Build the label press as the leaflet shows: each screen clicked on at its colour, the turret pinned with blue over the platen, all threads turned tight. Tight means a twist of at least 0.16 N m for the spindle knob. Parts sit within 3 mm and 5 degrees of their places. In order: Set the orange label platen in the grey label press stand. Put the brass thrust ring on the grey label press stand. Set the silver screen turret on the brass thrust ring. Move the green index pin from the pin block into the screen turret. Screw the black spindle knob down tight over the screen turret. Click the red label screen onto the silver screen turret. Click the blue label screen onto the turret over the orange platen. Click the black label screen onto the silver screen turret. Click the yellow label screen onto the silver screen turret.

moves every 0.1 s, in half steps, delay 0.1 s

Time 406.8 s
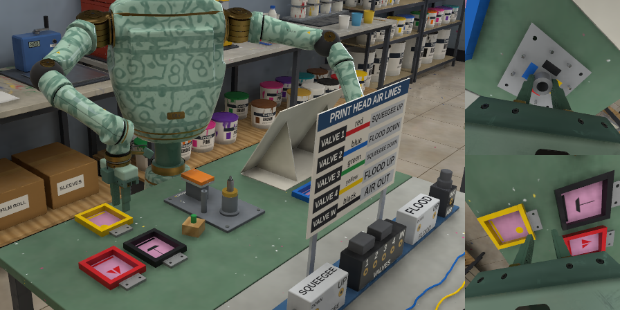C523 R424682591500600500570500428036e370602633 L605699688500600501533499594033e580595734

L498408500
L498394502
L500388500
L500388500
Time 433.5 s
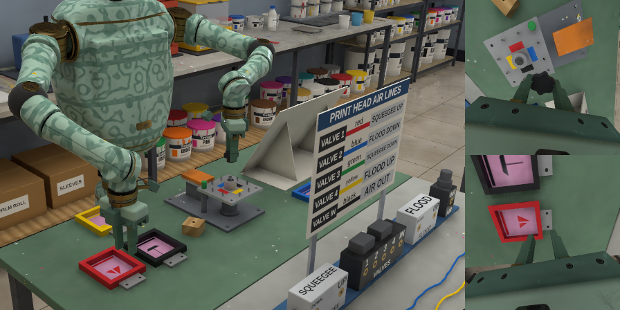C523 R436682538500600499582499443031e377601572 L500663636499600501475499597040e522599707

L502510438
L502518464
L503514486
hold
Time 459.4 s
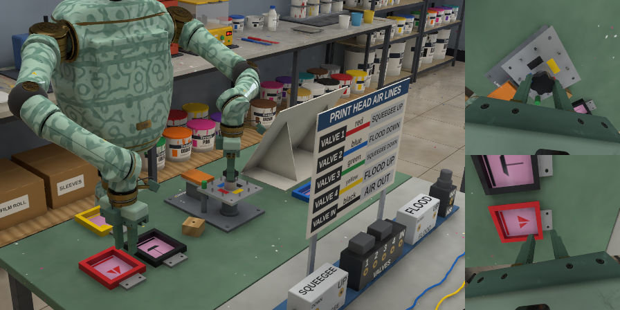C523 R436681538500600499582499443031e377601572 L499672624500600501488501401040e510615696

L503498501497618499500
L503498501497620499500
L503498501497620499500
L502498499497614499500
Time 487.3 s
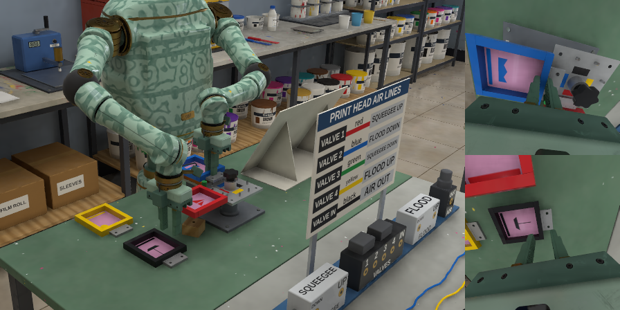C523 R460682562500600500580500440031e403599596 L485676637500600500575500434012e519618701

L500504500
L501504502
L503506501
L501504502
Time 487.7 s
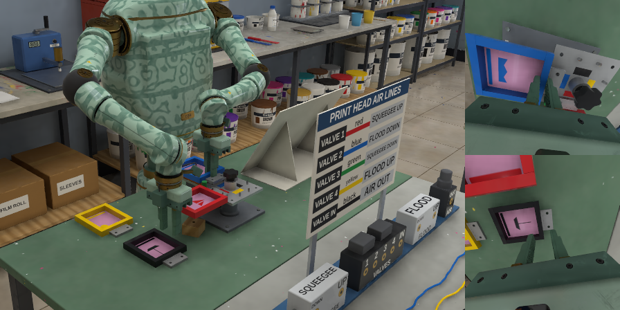C523 R460682562500600500580500440031e403599596 L485677637500600500575500434012e519618701

L500504500
L500504500
L500504500
hold
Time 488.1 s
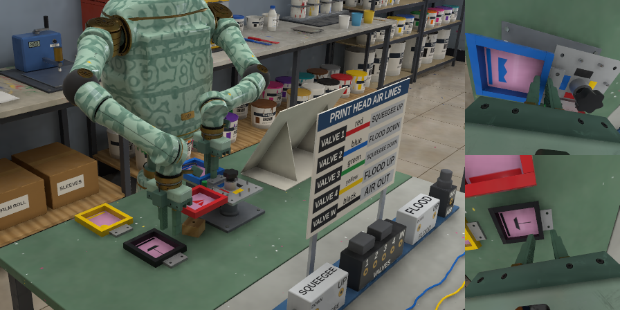C523 R460682562500600500580500440031e403599596 L485678637500600500575500434012e519619701

hold
L502502499
L502504499
L502506499
hold
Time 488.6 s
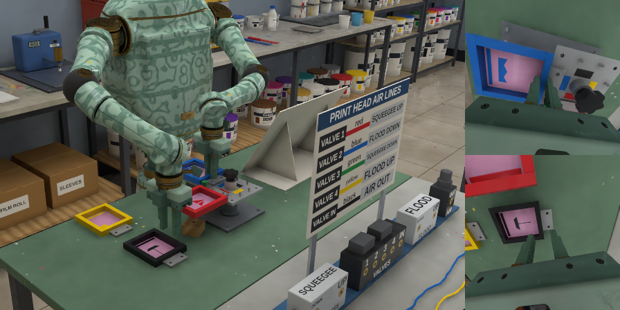C523 R460682562500600500580500440031e403599596 L485679637500600500575500434012e518619701

L502508499
L502510499
L502514499
L502516499
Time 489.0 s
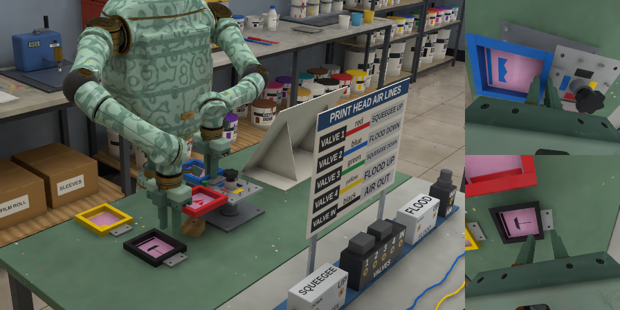C523 R460682562500600500580500440031e403599596 L485679637501600500575499434012e518619701

L502516499
L502520499
L502522499
L502522499
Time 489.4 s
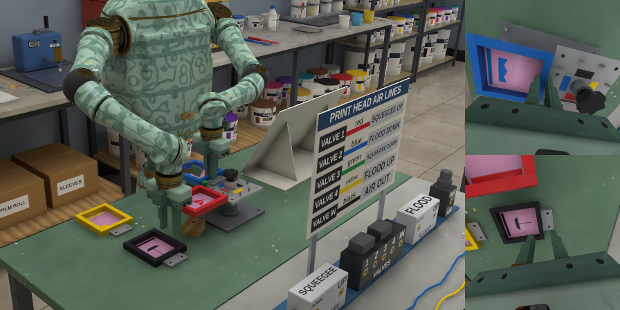C523 R460682563500600500580500440031e403599596 L485679637501600499575498434012e518619701

L503524498
L503526498
L503528498
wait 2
L502520499502500503506
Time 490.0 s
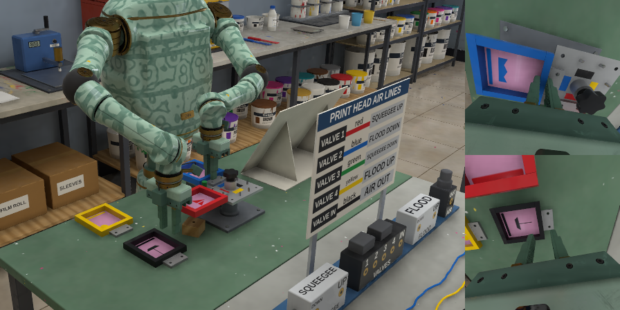C523 R460682563500600500580500440031e403599596 L485679637502600499575498434012e518619701

L502514499
L503508498
L503504498
L503502498
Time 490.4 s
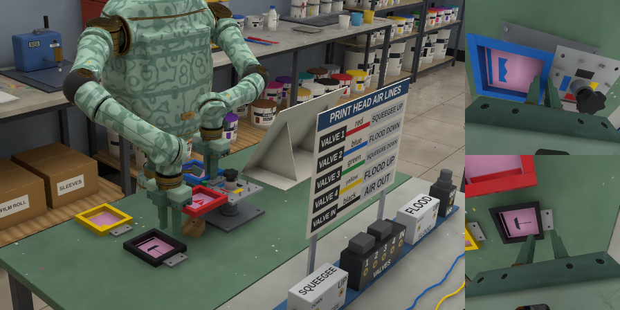C523 R460682562500600500580500440031e403599596 L485679637501600500575499434012e518619701

L503500498
hold
L502500499498500501510
L502500499497500499503
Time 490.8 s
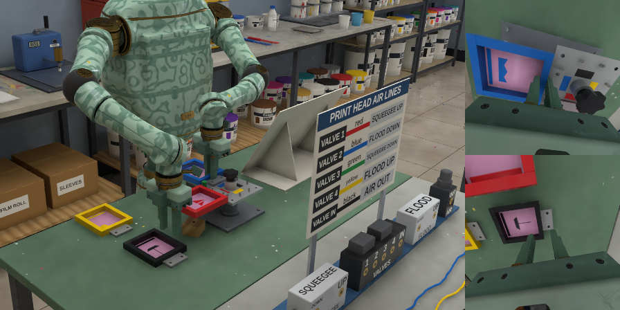C523 R460682562500600500580500440031e403599596 L485679637500600501575500434012e518619701

hold
L500498500
L500494500
L500488500
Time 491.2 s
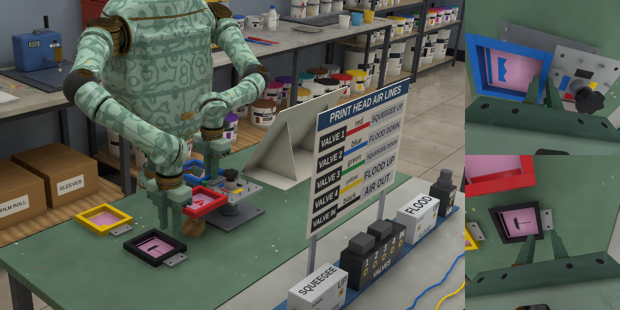C523 R460682562500600500580500440031e403599596 L485679637500600500575499434015e519619701

L500486500
L500490500
hold
hold
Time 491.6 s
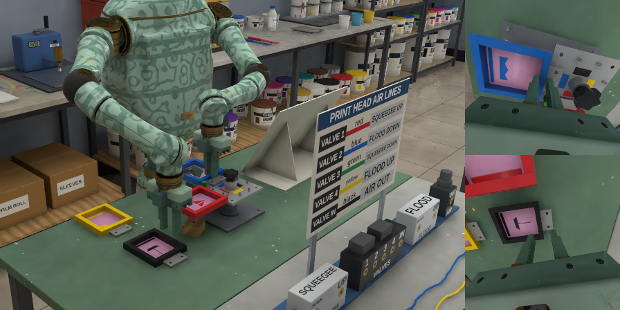C523 R460682562500600500580500440031e403599596 L485677637500600499575499434015e519618701

hold
hold
R503524501500512500500 L506468501
R503548501500524500500 L519438499500502500504
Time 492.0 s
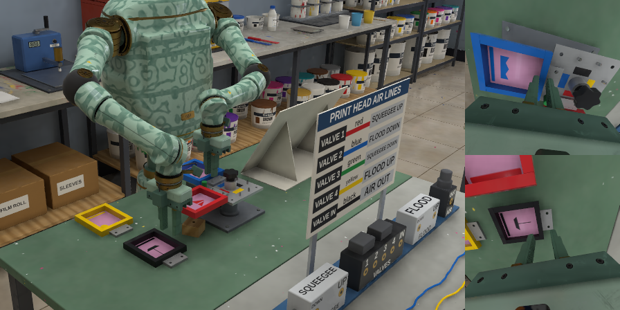C523 R460682562500600500579500439031e403599596 L485676637500600500575500434015e519618701

R501554502500518500500 L559444498
R501542502499508498500 L599466496500500500511
R501524502 L623486496
L620502499500500500511
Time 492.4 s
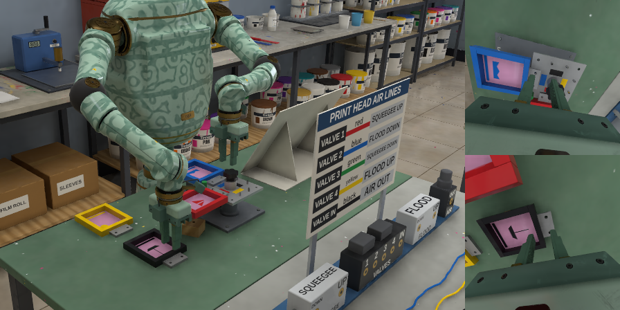C523 R460693562500600500572500430031e406605598 L501666636500600499575499433031e527612703

R500500500500500500500 L598506502
L567506503
R498498501 L537502501
hold
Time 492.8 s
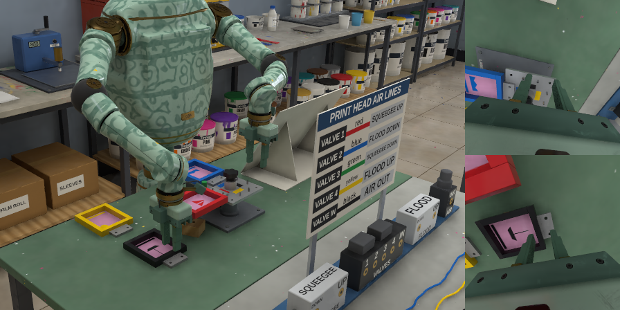C523 R460693562500600500572500430031e407606598 L520667636500600500575500433042e533611708

hold
L498500501
hold
hold
R496520508500496500500
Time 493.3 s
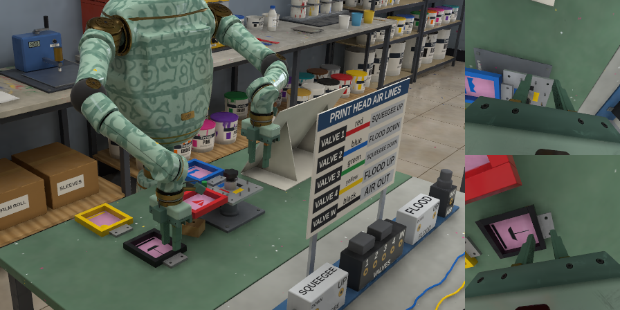C523 R460693562500600500572500430031e407605598 L520667636500600499575499433042e534611708

R490538514500494500500
R492540513500496500500
R497530507500498500489
R499518503
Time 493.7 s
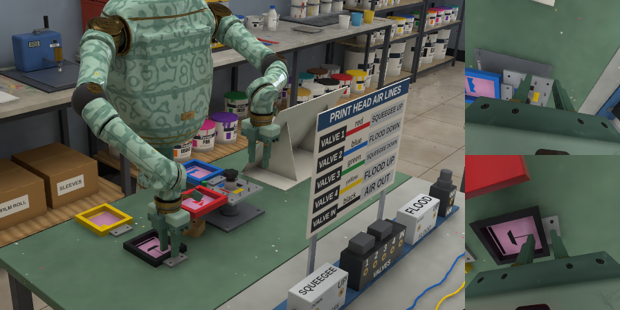C523 R459700564500600500574500433029e407609599 L520667636500600499575499433042e534611708

R500508500
hold
R498502501
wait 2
R498500501
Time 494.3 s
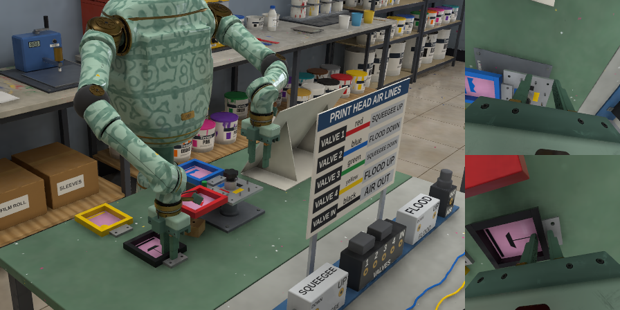C523 R459702564500600500574500433020e408610600 L520667636500600499575499433042e534611708

R498498501500500500480
hold
hold
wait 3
R500466500 L533504502500500500503
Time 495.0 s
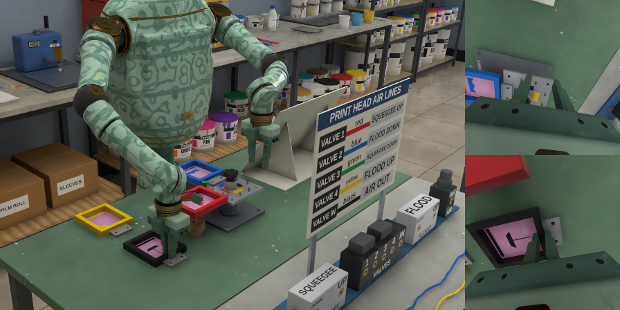C523 R459702564500600500574500433012e408610600 L520667636500600499575499433042e534611708

R500430500 L568512505500500500505
R501398502502502499500 L597518512
R500380507502508499500 L610522520500500500503
R502376521501524502500 L612522530
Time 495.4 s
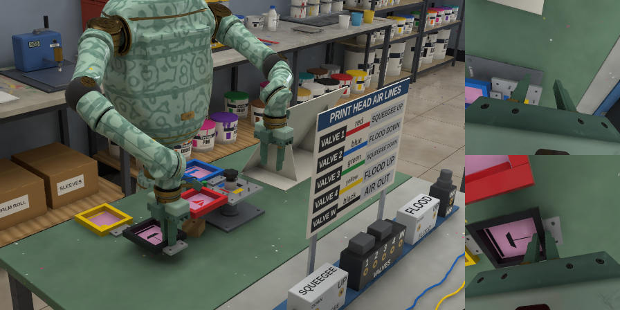C523 R459689564501600500574499432012e403602597 L533669637500600500575500433047e536611710

R506380537501540502500 L611522543
R511400560503546501500 L606524556
R515422579503544501500 L601524567
R514448582501538502500 L590524577502500499500
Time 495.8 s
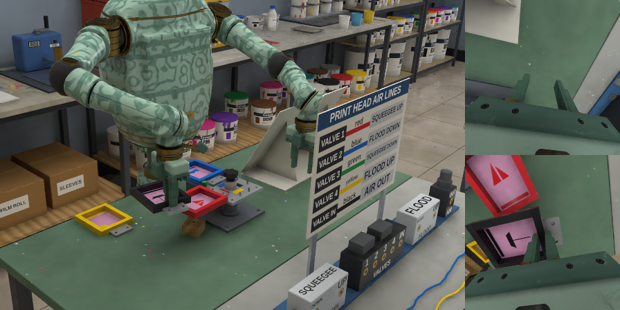C523 R461665572501600500555500416012e395591595 L557674646499600500575500433050e541612716

R514470578501530502500 L578522583
R513486569502526499500 L564518580
R515490569502528499500 L550514575
R527490586503534501500 L533510555
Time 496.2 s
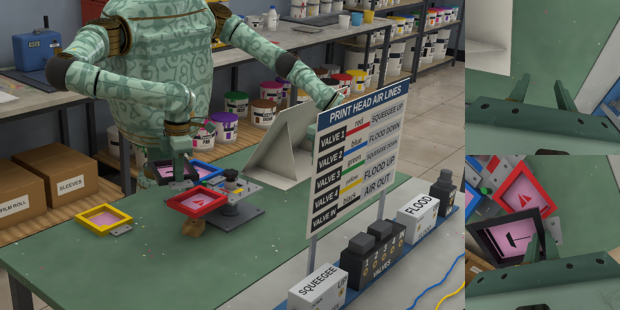C523 R464657588500600500533500406012e393589595 L574679663500600501575501433050e548615730

R542490605503542501500 L520506537
R558490611500546500500 L511502519
R571490604502546499500
R582488592503546501500
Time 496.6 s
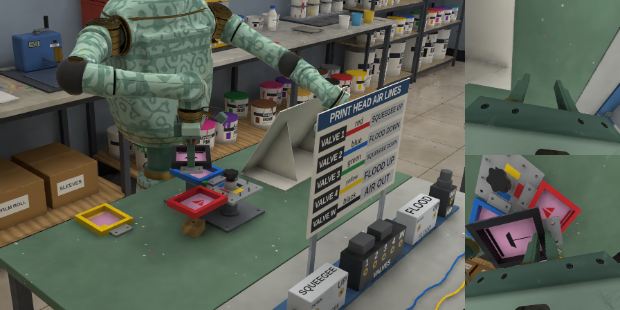C523 R472655609500600499503499400012e402591595 L579681672500600500575501433050e551616737

R592488583503548501500
R600492573502548499500 L500500500
R602500569502546499500
R594526560502546499500
